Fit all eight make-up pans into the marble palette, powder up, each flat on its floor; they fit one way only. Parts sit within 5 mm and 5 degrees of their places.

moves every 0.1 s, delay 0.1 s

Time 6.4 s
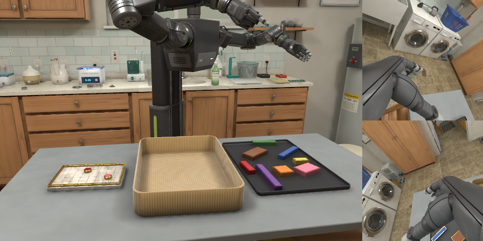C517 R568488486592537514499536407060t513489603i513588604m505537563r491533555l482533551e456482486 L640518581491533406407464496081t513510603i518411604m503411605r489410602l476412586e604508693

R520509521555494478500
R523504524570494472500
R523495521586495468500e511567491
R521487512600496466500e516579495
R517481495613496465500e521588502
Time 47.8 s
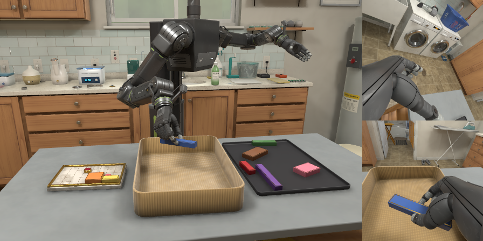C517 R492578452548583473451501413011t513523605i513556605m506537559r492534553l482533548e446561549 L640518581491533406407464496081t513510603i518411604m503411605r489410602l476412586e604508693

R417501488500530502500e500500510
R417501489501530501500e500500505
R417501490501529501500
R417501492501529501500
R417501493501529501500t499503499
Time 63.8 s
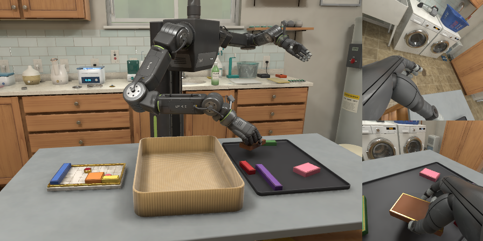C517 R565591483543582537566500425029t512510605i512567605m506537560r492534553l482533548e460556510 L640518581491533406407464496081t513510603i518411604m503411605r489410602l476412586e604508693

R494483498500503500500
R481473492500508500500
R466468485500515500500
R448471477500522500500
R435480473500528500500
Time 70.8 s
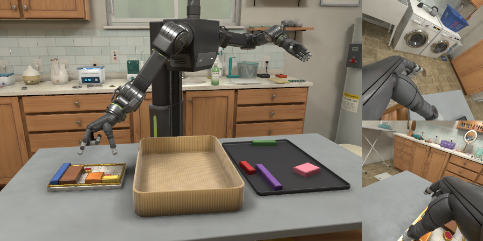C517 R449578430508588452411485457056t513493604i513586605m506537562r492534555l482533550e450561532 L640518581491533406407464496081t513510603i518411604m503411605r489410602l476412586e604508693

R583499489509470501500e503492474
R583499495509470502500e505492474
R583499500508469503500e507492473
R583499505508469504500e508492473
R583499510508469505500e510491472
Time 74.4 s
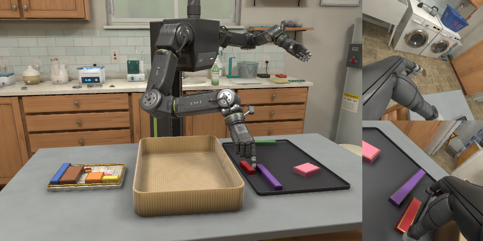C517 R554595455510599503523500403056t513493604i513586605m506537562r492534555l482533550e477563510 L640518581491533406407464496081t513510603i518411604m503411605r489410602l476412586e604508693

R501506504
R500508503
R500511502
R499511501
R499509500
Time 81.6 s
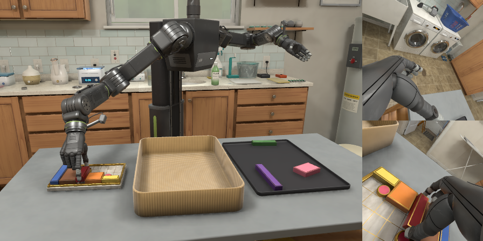C517 R428597437509600499505499400046t513499604i513579605m506537559r492534552l482534548e434545532 L640518581491533406407464496081t513510603i518411604m503411605r489410602l476412586e604508693

R499502499503500500500
hold
hold
hold
Rt500502500i500498500
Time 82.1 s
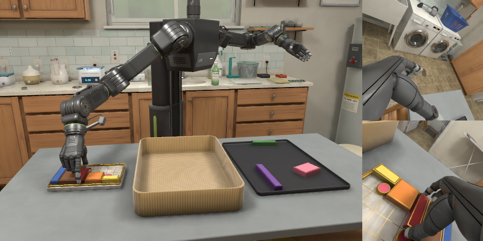C517 R427598437509600502505502400046t513499604i513579605m506537559r492534552l482534548e434545531 L640518581491533406407464496081t513510603i518411604m503411605r489410602l476412586e604508693

Rt500499500i500499500
Ri500501500
Rt500498500i500502500
Rt500498500i500503500
Rt500497500i500503500
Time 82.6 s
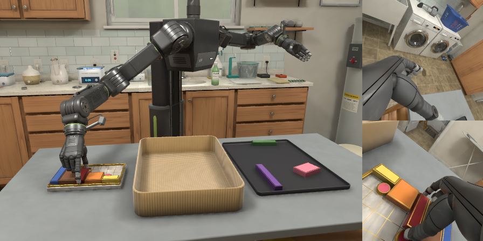C517 R427598437509600502505502400049t513497604i513581605m506537559r492534552l482534548e434545531 L640518581491533406407464496081t513510603i518411604m503411605r489410602l476412586e604508693

Rt500497500m500500501r500500501l500500501
Rt500498501m500500502r500500502
Rm500500503
Rl500500501
Rt500501500r500499501
Rt500501500
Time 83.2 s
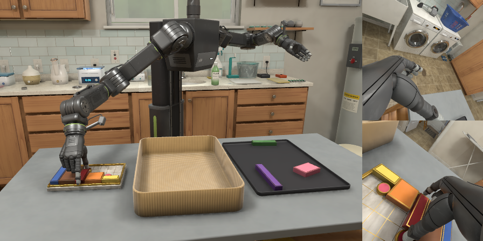C517 R427598437509600502505502400053t513494604i513584605m506537562r492534555l482534549e434545531 L640518581491533406407464496081t513510603i518411604m503411605r489410602l476412586e604508693

Rl500499501
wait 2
R500492501
R501482501
R504468503500497501500
R511459506500493501500
R525456512500486502500e490491512
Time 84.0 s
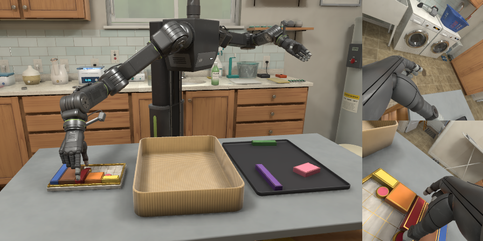C517 R428593437509600502506502400053t513494604i513584605m506537562r492533555l482533550e432543532 L640518581491533406407464496081t513510603i518411604m503411605r489410602l476412586e604508693

R539459519499478503500e495498514
R551470525499471504500e497502515
R560480529498466504500
R564491531498463505500
R566496532498462504500
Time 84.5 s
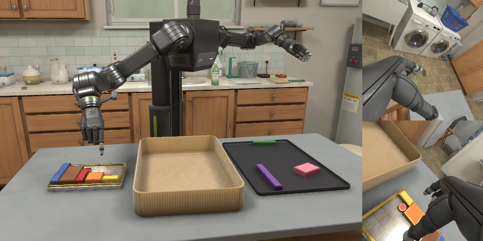C517 R446578446502600502541501409053t513494604i513584605m506537562r492533555l482533550e429542539 L640518581491533406407464496081t513510603i518411604m503411605r489410602l476412586e604508693

R566499532497462504500
R566500533497462503500
R567500533496462502500
R566500533496462502500
R566500533496462501500
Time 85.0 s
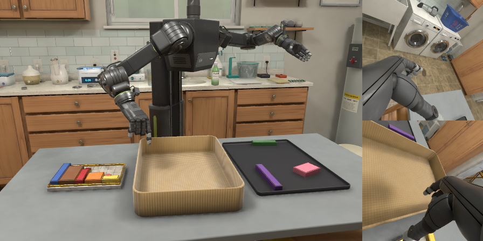C517 R474577459495600496582502443053t513494604i513584605m506537562r492533555l482533550e429542540 L640518581491533406407464496081t513510603i518411604m503411605r489410602l476412586e604508693

R566500533496462501500
R565500533495461500500
R565500533495462500500e506496472
R565500533495462499500e506491465
R565500533495462498500
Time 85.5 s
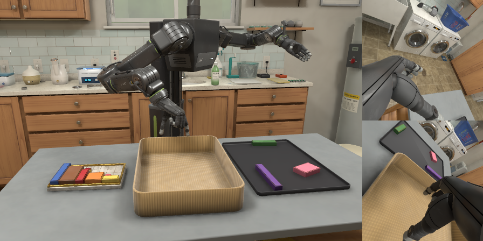C517 R498577471497599487599502489053t513494604i513584605m506537562r492533555l482533550e431542533 L640518581491533406407464496081t513510603i518411604m503411605r489410602l476412586e604508693

R564500533495462498500
R564499532495462497500
R564499532495462496500
R564499532496462496500
R563500532496462495500
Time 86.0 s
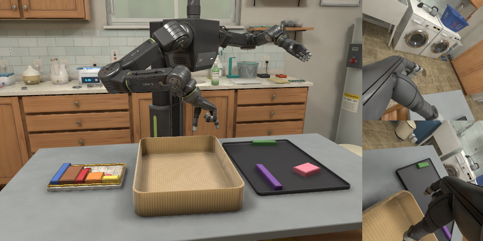C517 R529578485509598481588501547053t513494604i513584605m506537562r492533555l482533550e441537509 L640518581492533406407464496081t513510603i518411604m503411605r489410602l476412586e604508693

R562500531496462495500
R561499530496462494500e559500455
R561499529497462494500
R562500530498462494500e573524478
R563504530498462494500e578521483
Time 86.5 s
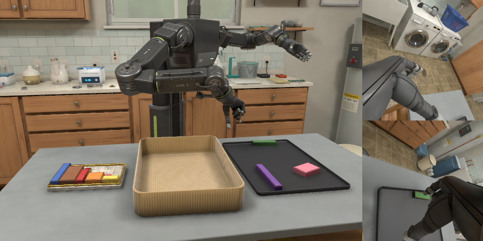C517 R556578498525596485550501586053t513494604i513584605m506537562r492533555l482533550e466539491 L640518581492533406407464496081t513510603i518411604m503411605r489410602l476412586e604508693

R561512529499464494500e577514487
R556523526499467494500e572509493
R543532520500475495500e556504497
R529537514499483496500e540502499
R515534507499490497500e523502501
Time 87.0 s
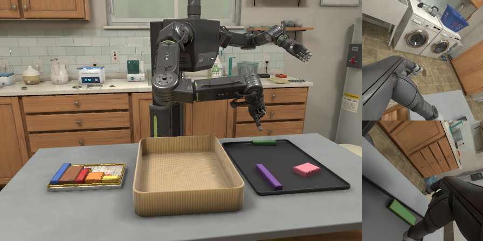C517 R579586509535594499506499600053t513494604i513584605m506537562r492533555l482533550e493543488 L640518581491533406407464496081t513510603i518411604m503411605r489410602l476412586e604508693

R506527503
hold
R500507500
hold
hold
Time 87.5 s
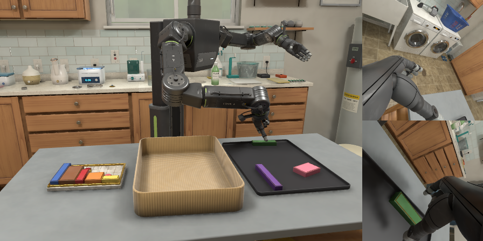C517 R582595510537593500500500600053t513494604i513584605m506537562r492533555l482533550e496545489 L640518581491533406407464496081t513510603i518411604m503411605r489410602l476412586e604508693

hold
hold
Re500510507
Re500520515
Re501527522
Re503528525
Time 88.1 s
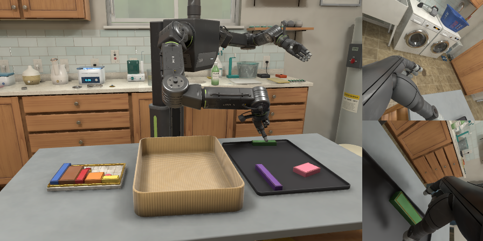C517 R582595510537593500500500600053t513494604i513584605m506537562r492533555l482533550e496550493 L640518581491533406407464496081t513510603i518411604m503411605r489410602l476412586e604508693

Re503522522
hold
hold
hold
hold
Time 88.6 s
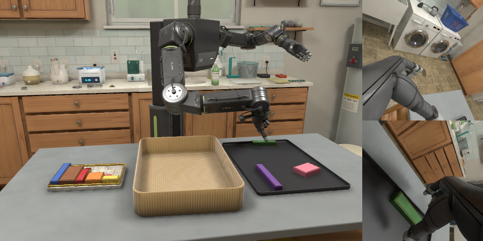C517 R582595510537593500500500600053t513494604i513584605m506537562r492533555l482533550e496555498 L640518581491533406407464496081t513510603i518411604m503411605r489410602l476412586e604508693

Rt500503500i500497500
R500500501t500509500i500491500e502497497
R501501500t500512500i500488500e502495495
R501501500t500511500i500488500e502494494
R501501500t500511500i500488500e502494494
R500501500t500511500i500489500e502495494
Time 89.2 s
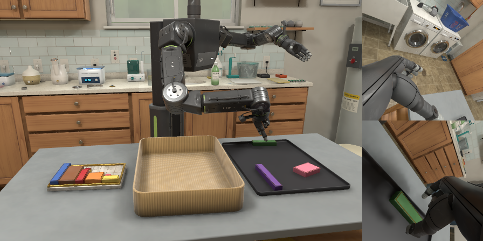C517 R583596510537593500500500600035t513506605i513570605m506537562r492533555l482533550e496553497 L640518581491533406407464496081t513510603i518411604m503411605r489410602l476412586e604508693

R500501500t500510500i500495500e502495494
R500502500t500499500i500498500e502495495
R500501500t501506499i501490498e502494495
R500501500t500501500i500498500e502494495
R500501500t500507499i500494499e502494495
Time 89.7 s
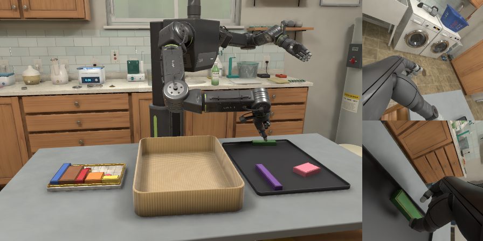C517 R583596510537593500500500600022t513514605i513561605m506537562r492533555l482533550e497552495 L640518581491533406407464496081t513510603i518411604m503411605r489410602l476412586e604508693

R500501501t501519495i502484495m500500498r499501498l500500498e502494495
R500501501t500501500i500502500m499500500r499500500l501500500e502494495
R499502500i499506501e501495496
R499506500t499490502l500500501e501496497
R499509500m500500501r500500501e502497498
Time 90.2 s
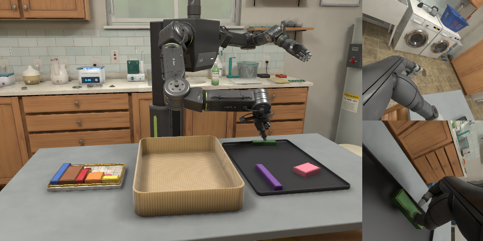C517 R583597510537593500500500600014t513521604i513558605m505537562r491534555l482533550e497549492 L640518581491533406407464496081t513510603i518411604m503411605r489410602l476412586e604508693

R499510500
R499508500
R499505501
hold
hold
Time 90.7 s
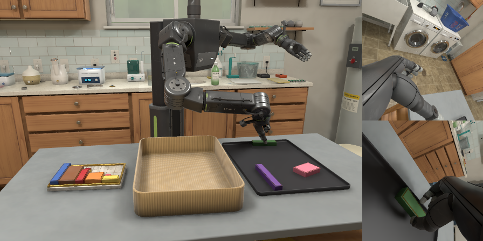C517 R584600510538593500500500600018t513518604i512560605m505537562r491534555l482533550e497548492 L640518581491533406407464496081t513510603i518411604m503411605r489410602l476412586e604508693

hold
R499501498t500502500i500500501
R499501497t500505500i501497500
R499501496t501516497i502486497m500500498r500500498l501500498
R499502495t503527491i505473490m500500497
R499502496500500500500t503525490i504475490r500500497
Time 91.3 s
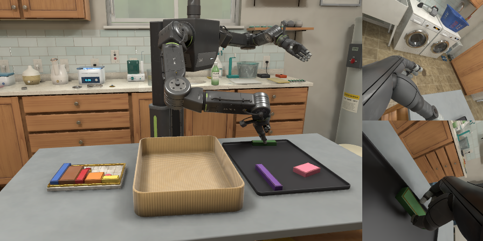C517 R584600510537593500500500600009t513524604i513556605m505536561r491534555l482533549e497548492 L640518581491533406407464496081t513510603i518411604m503411605r489410602l476412586e604508693

R499502496t500495501i499504501m500500502r500500501l500500501
Rt500497501i491506501
Rt502504500i495500500m500500501r500500501l500500501
Rt501510498i498493498m500500497r500500498l500500498
Rt500508498i500493498m500500497l501500498
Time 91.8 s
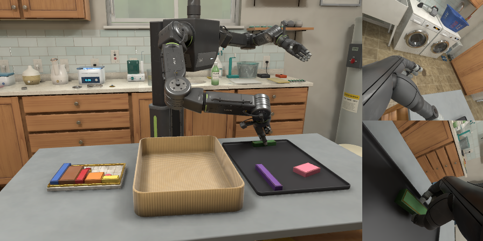C517 R584601508537593500500500600011t513524604i514558605m505536562r491533555l482533549e498548492 L640518581491533406407464496081t513510603i518411604m503411605r489410602l476412586e604508693

Rt500505499i500495499m500500497
Rt500503500i500497500m500500497r500500498l501501498
Rt500502500i500498500r500501498
Rt500501500i500498500m500500499r500501499l500501499
Rm500500501
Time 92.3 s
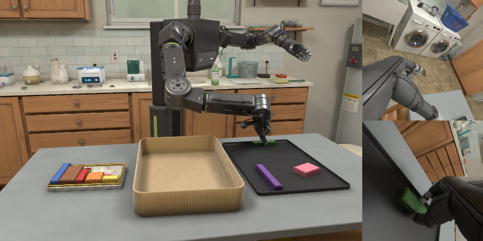C517 R584601508537593500500500600010t513524605i513558605m505536557r492534551l482534546e498548492 L640518581491533406407464496081t513510603i518411604m503411605r489410602l476412586e604508693

Rl500500501
R499497500t500503499i500496499r500500501
R499495500m500500501
R499490500
R498486500e499491493
R497481500e497486489
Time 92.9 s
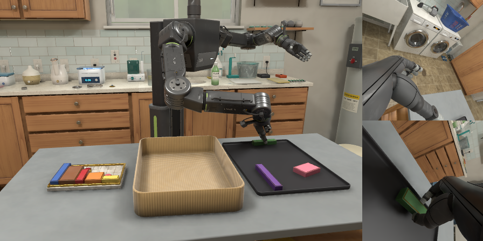C517 R583599508537593500500500600010t513524604i513558605m505536558r492534552l482534547e497547491 L640518581491533406407464496081t513510603i518411604m503411605r489410602l476412586e604508693

R494478498e495484488
R492479498
R491482496
R493489498
R496494499
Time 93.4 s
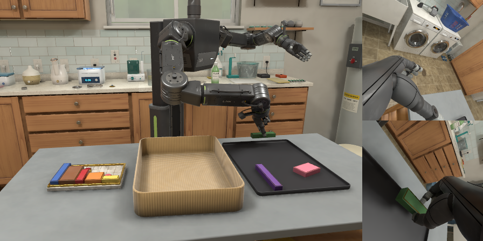C517 R581591507537593500500500600010t513524604i513558605m505536558r492534552l482534547e494542487 L640518581491533406407464496081t513510603i518411604m503411605r489410602l476412586e604508693

hold
hold
hold
R498491500
R494482498500502500500e494487492
R481472492500507500500e477475486
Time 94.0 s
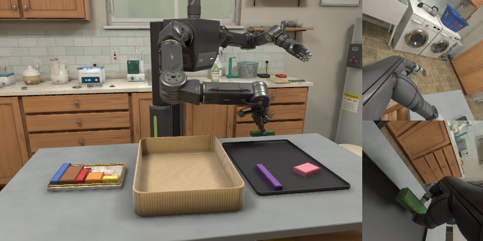C517 R580588507537593500500500600010t513524604i513558605m505536558r492534552l482534547e493541486 L640518581491533406407464496081t513510603i518411604m503411605r489410602l476412586e604508693

R465467485500512500500t499503500e457465484
R447472477500519500500e436455487
R434480472501523500500e425442493
R425490469501526500500
R422495468501527500500
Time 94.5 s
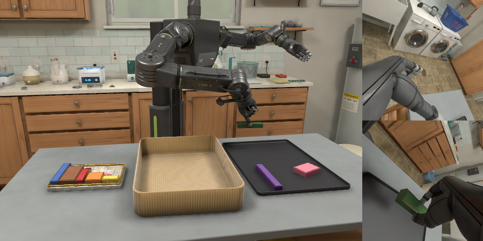C517 R559578497536593490527500596010t512524605i513558605m505536558r492534552l482534547e468520482 L640518581491533406407464496081t513510603i518411604m503411605r489410602l476412586e604508694

R422499468501528500500
R423499467500528501500
R423499464499529501500e471430524
R422499462499529501500e461457533
R421499463499529501500e453479540
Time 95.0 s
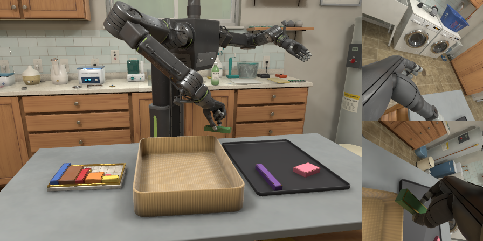C517 R527578482529593477563500578010t512524605i513558605m505536558r492534552l482534547e450485489 L640518581491533406407464496081t513510603i518411604m503411605r489410602l476412586e604508693

R421500466500529500500e449494545
R421500468500529500500e452504547
R423501468501528500500e455513548
R423501468501528501500e459518550
R424501467501528501500e464524549
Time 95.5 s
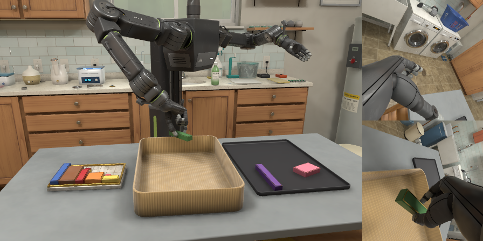C517 R493578467517593467589500545010t512524605i513558605m505536558r492534552l482534547e430486509 L640518581491533406407464496081t513510603i518411604m503411605r489410602l476412586e604508693

R423501467500528501500e471527545
R424502467500528500500e478529538
R426509468500527500500e485529529
R431517470500526501500e492530516 Le500499500
R445527475500521501500e498532505
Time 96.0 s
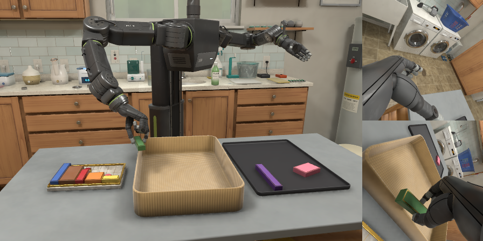C517 R461581453503593463600499506010t512524605i513558605m505536558r492534552l482534547e421499524 L640518581491533406407464496081t513510603i518411604m503411605r489410602l476412586e604508693

R461534482500515501500e501536502
R479532490
R490526495
R497514498
hold
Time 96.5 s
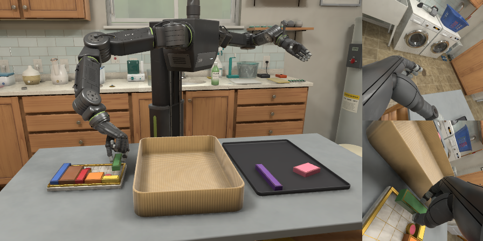C517 R451593448498593464600499493010t512524605i513558605m505536558r492534552l482534547e422511524 L640518581491533406407464496081t513510603i518411604m503411605r489410602l476412586e604508693

hold
hold
R500500501500503501500
R500501501500506501500
R499502501
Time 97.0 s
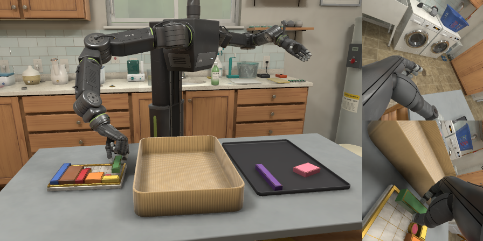C517 R451593448496593464600500491010t512524605i513558605m505536558r492534552l482534547e422511524 L640518581491533406407464496081t513510603i518411604m503411605r489410602l476412586e604508693

R499502501
R499503501
R500504501t501504499i501497500
R500504500
R500504499
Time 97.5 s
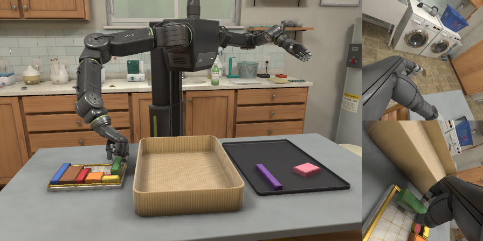C517 R451595448495593464599500488010t512525605i513558606m505536558r492534552l482534547e422512524 L640518581491533406407464496081t513510603i518411604m503411605r489410602l476412586e604508693

R500506499
R501508500
R502508500
R502506501
R502503501
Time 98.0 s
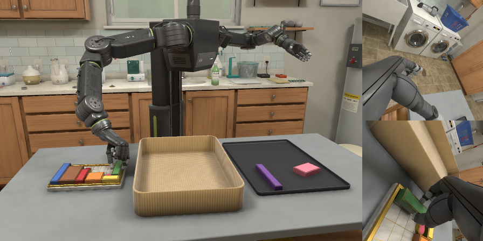C517 R451598448495593464599500488010t512525605i513558606m505536558r492534552l482534547e423514523 L640518581491533406407464496081t513510603i518411604m503411605r489410602l476412586e604508693

R501501501
hold
hold
Rt500502500i500499500
Rt501500500i501500500
Rt500499500i500501500
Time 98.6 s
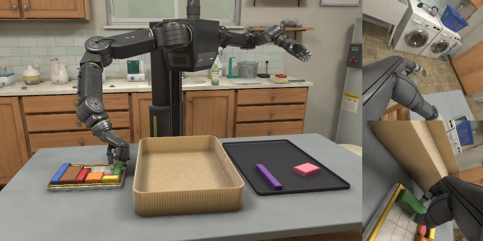C517 R451599448495593464599500488011t512524605i513558606m505536558r492534552l482534547e423514523 L640518581491533406407464496081t513510603i518411604m503411605r489410602l476412586e604508693

Rt500499500i500502500
Rt500498500i500503500
Rt500497500i500504500
Rt500497500i500502500
Rt500496500m500500501r500500501l500500501
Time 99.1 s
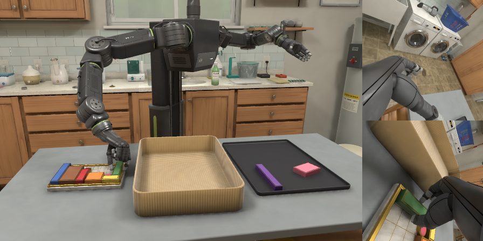C517 R451599448495593464599500488016t512520605i514562606m505536559r492534552l482534547e423514523 L640518581491533406407464496081t513510603i518411604m503411605r489410602l476412586e604508693

Ri499499500m500500502r500500502
Rt501499500m500500503l500499502
Rr500500502l500499502
Rm500500502l500500501
Rl500500501
Rr500500501
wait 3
Re500506504
